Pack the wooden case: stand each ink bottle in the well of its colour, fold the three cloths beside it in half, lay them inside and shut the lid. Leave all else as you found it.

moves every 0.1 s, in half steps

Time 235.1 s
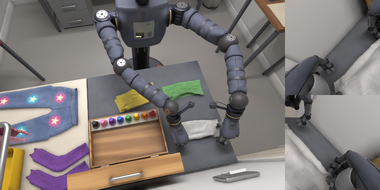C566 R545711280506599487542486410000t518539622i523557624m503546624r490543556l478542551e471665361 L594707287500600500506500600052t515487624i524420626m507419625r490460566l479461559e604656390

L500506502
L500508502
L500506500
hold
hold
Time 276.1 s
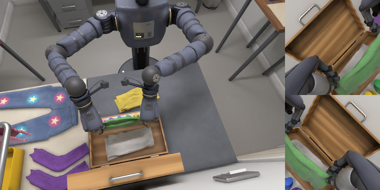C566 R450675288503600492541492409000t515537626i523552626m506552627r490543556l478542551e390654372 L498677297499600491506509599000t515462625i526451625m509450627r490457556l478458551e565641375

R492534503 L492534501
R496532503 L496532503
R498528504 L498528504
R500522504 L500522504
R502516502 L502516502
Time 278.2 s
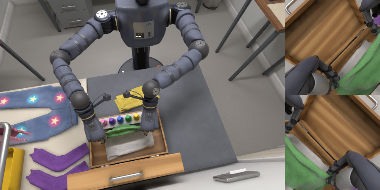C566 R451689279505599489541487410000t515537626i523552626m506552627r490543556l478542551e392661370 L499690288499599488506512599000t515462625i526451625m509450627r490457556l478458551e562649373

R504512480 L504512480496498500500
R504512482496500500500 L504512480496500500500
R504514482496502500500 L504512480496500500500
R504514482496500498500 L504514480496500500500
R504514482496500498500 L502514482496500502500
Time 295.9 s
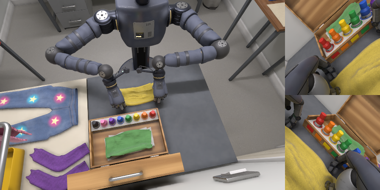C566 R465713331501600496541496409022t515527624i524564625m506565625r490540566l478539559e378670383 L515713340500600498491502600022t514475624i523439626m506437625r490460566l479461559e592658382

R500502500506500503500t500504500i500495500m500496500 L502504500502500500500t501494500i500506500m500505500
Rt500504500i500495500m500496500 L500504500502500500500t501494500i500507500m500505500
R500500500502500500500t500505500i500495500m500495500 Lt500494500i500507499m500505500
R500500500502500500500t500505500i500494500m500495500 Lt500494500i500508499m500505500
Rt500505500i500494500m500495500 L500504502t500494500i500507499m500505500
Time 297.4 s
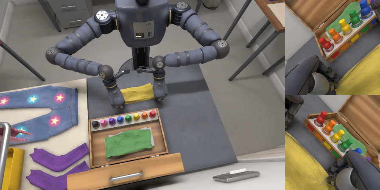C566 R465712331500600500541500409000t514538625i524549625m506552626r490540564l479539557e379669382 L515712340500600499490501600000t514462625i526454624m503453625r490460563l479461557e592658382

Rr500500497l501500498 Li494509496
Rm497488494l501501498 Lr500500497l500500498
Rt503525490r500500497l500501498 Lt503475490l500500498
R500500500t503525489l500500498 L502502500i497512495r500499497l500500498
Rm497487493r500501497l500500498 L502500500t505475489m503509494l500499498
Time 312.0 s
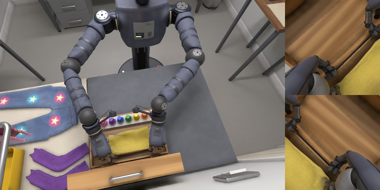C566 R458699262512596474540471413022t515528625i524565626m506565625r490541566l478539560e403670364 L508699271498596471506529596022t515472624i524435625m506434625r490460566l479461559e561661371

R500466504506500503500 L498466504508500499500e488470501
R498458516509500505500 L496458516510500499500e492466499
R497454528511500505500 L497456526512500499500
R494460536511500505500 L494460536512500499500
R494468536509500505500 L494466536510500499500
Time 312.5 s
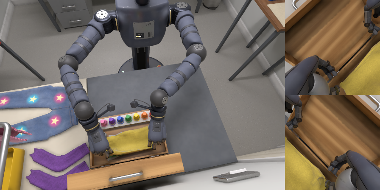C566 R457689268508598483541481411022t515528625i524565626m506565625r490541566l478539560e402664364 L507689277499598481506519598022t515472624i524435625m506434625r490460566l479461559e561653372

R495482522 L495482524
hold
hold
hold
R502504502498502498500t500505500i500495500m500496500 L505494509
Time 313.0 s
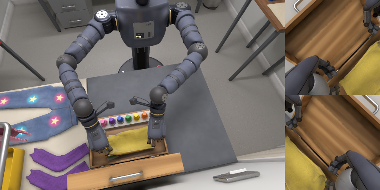C566 R456687270507598484541482410022t515528625i524565626m506565625r490541566l478539560e401663365 L506687279499598483506518598022t515472624i524435625m506434625r490460566l479461559e562652372

R502510504496504498500t500506500m500495500 L512486520
R502520504494506497500t500506500i500494500m500495500 L523478529
R503526504490506497500t500506500i500494500m500495500 L528474538
R503528506488508497500t500506500i500494500m500495500 L533472546
R503528506489508495500t500506500i500494500m500495500 L534474550502498500500
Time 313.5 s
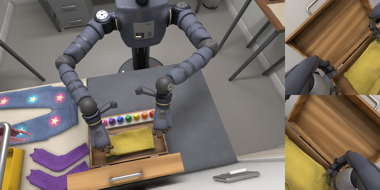C566 R457693271509597476534474410004t515538625i524556626m506557625r490541566l478539560e397667367 L513681289499598482506518598022t515472624i524435625m506434625r490460566l479461559e574649375

R502526502489508495500t500506500i500494500m500495500 L538480553e558480523
R502524500488506497500t500505500m500495500 L538486553
R502524498488506497500t500504499i499497499m500498499 L540492553500498500500
R504522497488506497500t501511496i498494498m500496498r500500498l501500498e491514509 L538494553
R505520495488506497500t502518493i498491496m500493496r500500497l501500497e495514505 L538496555502498500500
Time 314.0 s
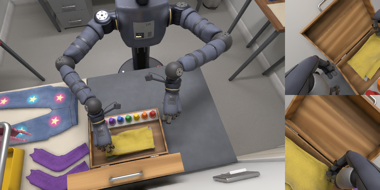C566 R458700270511593465528463411000t515544624i523551626m506552625r490541565l479539559e394672370 L524678303499598482504518598022t515472624i524435625m506434625r490460566l479461559e590646382

R503518494486506496500t501511496i499494498m500496498e498518504 L540496555502496500500
R503516490487506494500t500504499i499497499m500499500r500500497l501500497 L540498555
R504514486487504494500t500503499i499498499r500500497 L540498555
R504514482486504496500l500501498 L540498555502498500500
R504512482486504498500r499501498 L540498555502496500500
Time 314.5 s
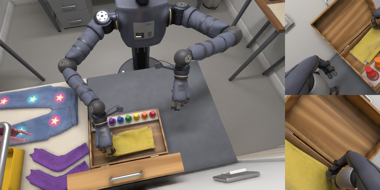C566 R459703267512588454523452415000t515544624i524551626m506552625r491540561l479539555e394677371 L534678317499598482502518598022t515472624i524435625m506434625r490460566l479461559e604646391

R504512480488502497500t501512495i498493497m499495497 L540498555e541492541
R504510480488500497500t502520491i497490496m499491495l500501499 L538496555500498498500e541492543
R502508486490500499500t503522490i497488495m499490494r500501498l500501498 L538496555500498498500
R503506492494500499500r500501497 L540498555502496500500
Rm499491495l500501498 L540498555
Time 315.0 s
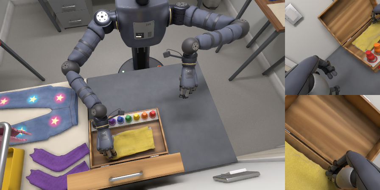C566 R460706262514583446521444420000t515547623i525549625m506551624r490542558l478541553e397682370 L545677333500598482498518598022t515472624i524435625m506434625r490460566l479461559e615646403

R500500498i495490496r500501498l500501498 L540498555500498500500
R498492498r500501498 L538496553500498500500
R500482498 L534496550
R502470500t503519491i497489495 L531498544502498500500
R502462504 L527500540
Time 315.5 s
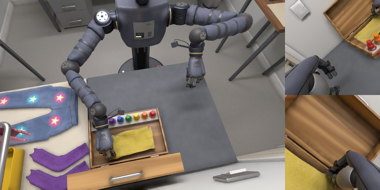C566 R460701262514583446521444420000t514547623i523551626m505551624r490543556l478542551e397680370 L555676347500598482496518598022t515472624i524435625m506434625r490460566l479461559e624648417

R503454506 L524498533500498498500
R505448511 L519498526
R508448515t503516493i498490496m501493496r500501499l500500499e492470499 L512500518
R506452515t502506497i500495498m501497499r500501498l500501498 L509500511
R503470508t501499500i501499500m500501501l500501499
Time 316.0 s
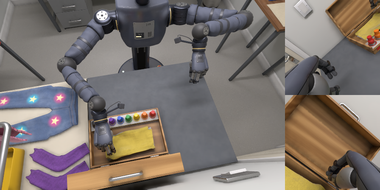C566 R461688265514583446521444420000t515546623i524551626m506552625r490544555l478543550e395674369 L559676352501598482496518598022t515472624i524435625m506434625r490460566l479461559e627649424

Rt500500499r500499501l501499502 L502500502
Rr500499504l501498503
Rr500499504l501498504
Rr500499503 L500498500
R500492502t501502499r500499502e500494500 L500492500e500486502
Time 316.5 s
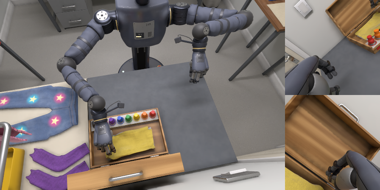C566 R461688265514583446521444420000t515545623i525551626m505552625r490542559l479540554e395673369 L559676352501598482496518598022t515472624i524435625m506434625r490460566l479461559e628649424

R500480502l500500501e500480500 L498478500e500472502
R500464500e500466500 L498464502e500464500
R500452500e500458500 L500454502e498458498
R500446500e500452500 L500448500e498454498
R500452500e500456500 L500452500e500456500
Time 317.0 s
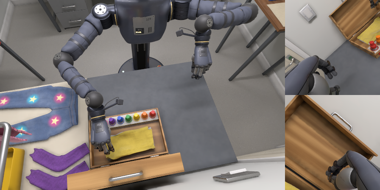C566 R462676265514583446521444420000t515544623i525551626m505552625r490541560l478540554e395664369 L559665352501598482496518598022t515472624i524435625m506434625r490460566l479461559e627639424

R500460500e500460500 L500458500e500458500
R500460500m500499499r500500501e500458500 L500458500e500458500
R500456500e500456500 L500458500e500458500
R500456502e500458500 L500458500e500458500
R500460502e500460500 L500460500e500458500
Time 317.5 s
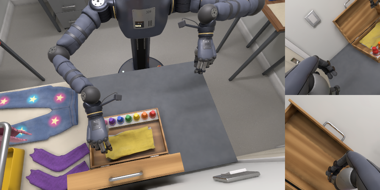C566 R461665265514583446521444420000t515544623i524551626m505552625r490541561l478540554e395652369 L559653352501598482496518598022t515472624i524435625m506434625r490460566l479461559e627628424

R500460500e500458500 L500458500e500458500
R500462500e500460500 L500462500e500460500
R500472500e500466502 L500474500e502464502
Re500480500 L500488502
hold
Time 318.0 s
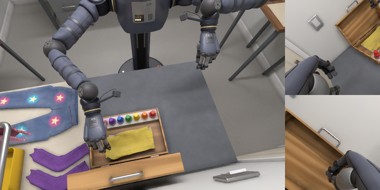C566 R461658265514583446521444420000t515544623i524551626m505552625r490541561l478540554e395643369 L559646353501598482496518598022t515472624i524435625m506434625r490460566l479461559e628618424

hold
hold
Rm501499500
R500496502t501502500m500499500
R506484501t501498501i501504501m500502501r500500501l501500501
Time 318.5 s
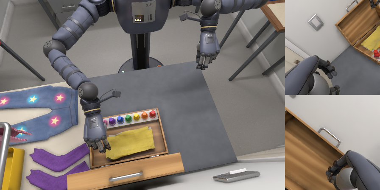C566 R461658265514583446521444420000t515544623i524551626m506552625r490541561l478540554e395643369 L559646353501598482496518598022t515472624i524435625m506434625r490460566l479461559e628619424

R512470501498502500500t500489501i501510501m500509501r500499503l501499503
R516458502498504498500t500482501i501514500m501515501r500499505l500499504
R518450502498504498500t500484500i500513499m501513500r500498503l500499504 L502500500
R520446502496502500500i499509499r500500502l500500502
R520448502l500500501 L500500500
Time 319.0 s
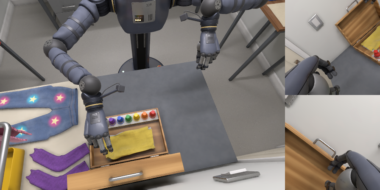C566 R466646265513582444519442421026t515526624i525567626m506567625r490540565l479539559e398640367 L559646353501598482496518598022t515472624i524435625m506434625r490460566l479461559e628619424

R522450499498502500500t500499501i499501500
R525452497498504500500
R527454493496504500500
R529454489
R532456488496502500500e534474482
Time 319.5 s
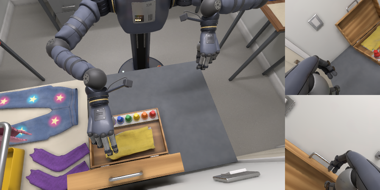C566 R472634264512580442517440421027t515526625i524568626m506568625r490540566l478539559e405634363 L559646352501598482496518598022t515472624i524435625m506434625r490460566l479461559e628619424

R532460488496504500500e536474484
R530466483e538476484
R529474477498502500500
R523484473
R517496472
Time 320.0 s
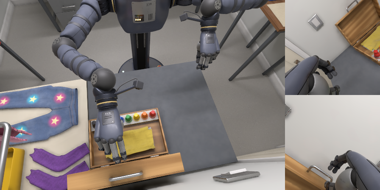C566 R480626258511579440515439422027t515526625i524568626m506568625r490540566l478539559e415629359 L559646353501598482496518598022t515472624i524435625m506434625r490460566l479461559e628618424

R511500477
R506502485
R503500492
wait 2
R500500500
hold
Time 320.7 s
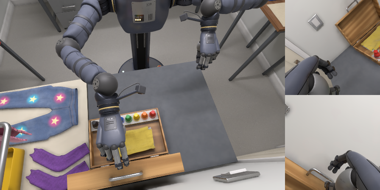C566 R482626254511579440515439422027t515526625i524568626m506568625r490540566l478539559e419628358 L559646352501598482496518598022t515472624i524435625m506434625r490460566l479461559e628618424

R500502496
R501504490
R502508484
R503512478
R503514476
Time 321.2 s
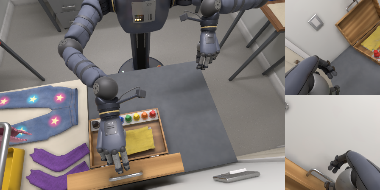C566 R482628251511579440515439422027t515526625i524568626m506568625r490540566l478539559e422629357 L559646352501598482496518598022t515472624i524435625m506434625r490460566l479461559e628618424

R503514476
R503514478
R502514480
R504516480
R502520480
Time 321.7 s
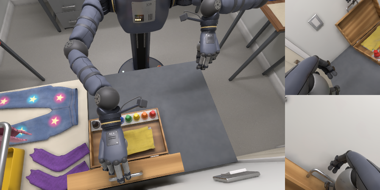C566 R483632245511579440515439422027t515526625i524568626m506568625r490540566l478539559e428630356 L559646352501598482496518598022t515472624i524435625m506434625r490460566l479461559e628618424

R502520482
R502518486
R501514490
R503508494
R500502496
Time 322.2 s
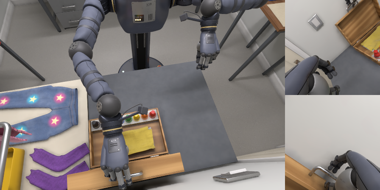C566 R484636241511579440515439422027t515526625i524568626m506568625r490540566l478539559e432631355 L559646352501598482496518598022t515472624i524435625m506434625r490460566l479461559e628618424

hold
hold
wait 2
Rt500507500i500494500m500495500
hold
Rt500506500i500494500m500495500
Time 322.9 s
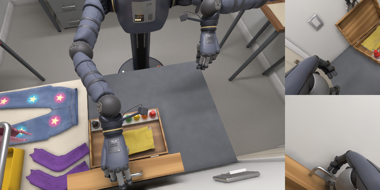C566 R484636241511579440515439422018t515531625i524563626m506564626r490540566l478539559e432631355 L559646352501598482496518598022t515472624i524435625m506434625r490460566l479461559e628618424

Rt500506500i500493500m500494500
Rt500505500i500494500m500495500
Rt500506500i500493500m500494500
Rt500506500i499493500m500494500
Rt499501499i499498499m500494499
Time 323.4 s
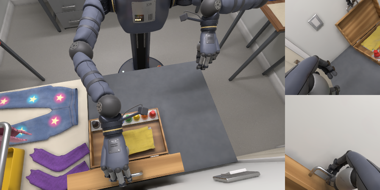C566 R484636241511579440515439422005t515537625i525556627m507557626r490540566l478539559e432631355 L559646352501598482496518598022t515472624i524435625m506434625r490460566l479461559e628618424

Rt500511496i498493497m499496497
Rt502522491i497488495m499492495r500500497l501500498
Rt504531486i497485493m499488493
Rt504529487r500500497l501500497
Ri496485494r500500497
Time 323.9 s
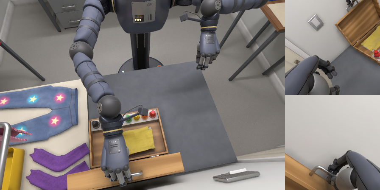C566 R484637241511579440515439422000t515540624i524554625m507555625r490540563l479539557e432631355 L559646352501598482496518598022t515472624i524435625m506434625r490460566l479461559e628618424

Rt503526488l500500498
R500490504m499493496r500500497l500500498
hold
Ri498487494r500500497l500501498
R499492506
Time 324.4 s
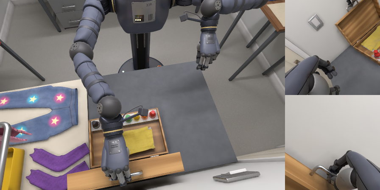C566 R484638241511579440515439422000t515541624i522552625m507552624r491540559l479540554e432631355 L559646352501598483496517598022t515472624i524435625m506434625r490460566l479461559e628618424

R499494512498500500500r499501498l500501498
R496496520
R495494528498500500500
R494492536496500500500t503524488r500501499l500501499
R491494543496500498500e449506508
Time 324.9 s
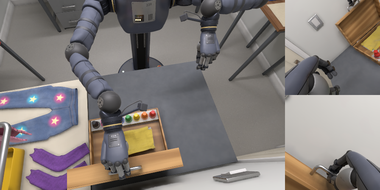C566 R483637246511578438514437424000t515542623i523552625m507552623r490541557l478541552e426634356 L559646352501598483496518598022t515472624i524435625m506434625r490460566l479461559e628618424

R490494549496500498500e448508510 L500498502500498500500
R490494551496500500500t502523489i498486494m499492496r500501499e450514514
R490496553496500500500e454516515
R492498553496500500500e456510515 L500500504
R492500553496498500500e458510515
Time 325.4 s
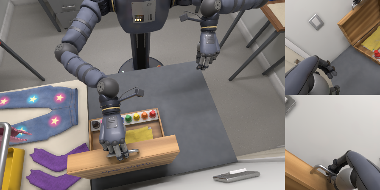C566 R480637259512575435513434426000t516543623i526552625m507551623r490542556l478542551e412637360 L559646352501598483495517598022t515472624i524435625m506434625r490460566l479461559e627618424

R492502551496498500500
R492502551496500500500
R492504551496500500500
R492506551496498500500
R492508551496498502500
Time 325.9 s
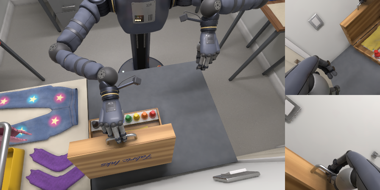C566 R478639271513572432512431429000t516543623i526552625m507550623r490542556l478542551e403642365 L559646352501598483495517598022t515472624i524435625m506434625r490460566l479461559e627618424

R494510552494500501500
R494512552494500499500
R492514549496500500500
R492516549496498500500e474508519
R494516548494498499500
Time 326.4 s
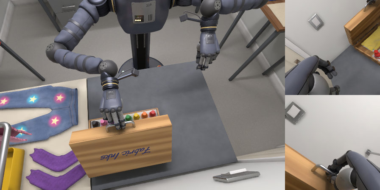C566 R476644284513569428512427432000t516543623i526551625m507550623r490542556l478542551e395647370 L559646352501598483495517598022t515472624i524435625m506434625r490460566l479461559e627618424

R495516544494500499500m499492495r500501500
R495514538496500500500
R496510530
R500504520
hold
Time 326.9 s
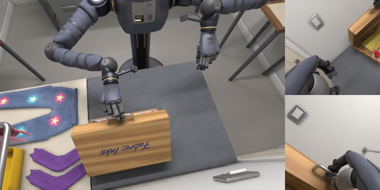C566 R474649291514566426511425435000t516543623i526551625m508550623r490543556l478542551e391651374 L559646352501598483495517598022t515472624i524435625m506434625r490460566l479461559e627618424

hold
hold
R501498510498500500500
R500502516
R497508522498500502500
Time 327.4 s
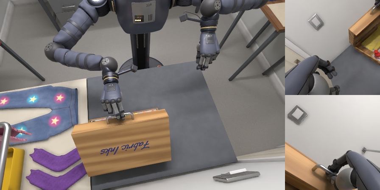C566 R474650293514565426511424436000t516543623i526551625m508550623r490543556l478542551e391651374 L559646352501598483495517598022t515472624i524435625m506434625r490460566l479461559e627618424

R497514528496498502500
R496522534496498500500
R495526538496500500500
R495530540496500500500e486514518
R495532540494500499500e483514520
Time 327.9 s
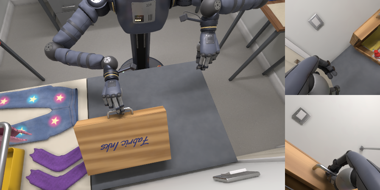C566 R473657301514562423511421439000t516543623i525551625m508550623r490543556l478542551e387656379 L559646352501598483495517598022t515472624i524435625m506434625r490460566l479461559e627618424

R495534538494500499500
R495536538496500500500t503524489m497493496
R496538536496500502500
R496538534496500502500
R496540534496500500500
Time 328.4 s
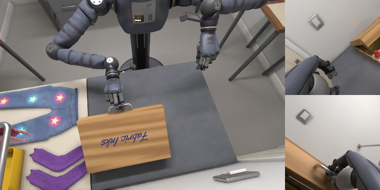C566 R471667309515558420510419443000t516544623i526551625m504549622r490543556l478542551e384661385 L559646352501598483495517598022t515472624i524435625m506434625r490460566l479461559e627618424

R496540532496500500500
R496542532496498502500e494514517
R496544530496498502500t503522489i494487494
R497544528496500500500
R497544526496500500500
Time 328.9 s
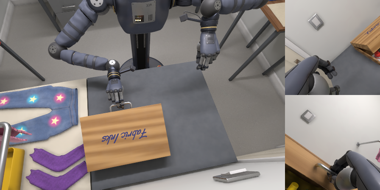C566 R470679315515554418510416446000t514544623i520552625m504549622r490543556l478542551e382667390 L559646352501598483495517598022t515472624i524435625m506434625r490460566l479461559e627618424

R497546524496500500500t504521490i499485493
R495548524496500500500i500484493
R497546522e501516512
R500542520498500502500i494488494e503514508
R500538516498500502500m501495497e503512506
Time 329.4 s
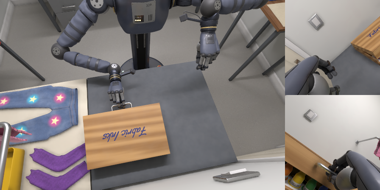C566 R469691319516551416509414449000t515544623i524551625m504548622r490543556l478542551e382672393 L559646352501598483495517598022t515472624i524435625m506434625r490460566l479461559e627618424

R500536514i495487494
R499530512i497486494
R499526512500500500500t503523489
R499518510
R501512508i496486494
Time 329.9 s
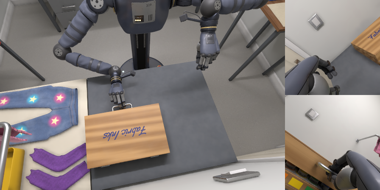C566 R469697320516551415508414450000t516545623i525551625m506548622r490543556l478542551e383674395 L559646352501598483495517598022t515472624i524435625m506434625r490460566l479461559e627618424

R501512508500500502500
R501514510
R501516508
R501514508
R501512508
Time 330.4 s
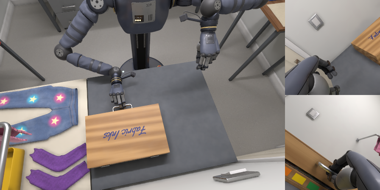C566 R469699320516550415509413451000t516545623i524552625m506548622r490543556l478542551e384676395 L559646352501598483495517598022t515472624i524435625m506434625r490460566l479461559e627618424

R501510508500500502500
hold
hold
hold
R501506506
R501508506i496486494
